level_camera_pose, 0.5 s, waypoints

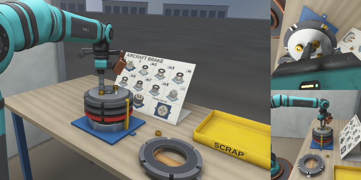R -136 306 859, 0 100 0, -11 0 99, 31. Camera 482, 1 35 94, 100 -4 0
R466577465500600500489500599031

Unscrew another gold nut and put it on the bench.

R466577465500600500574500567031
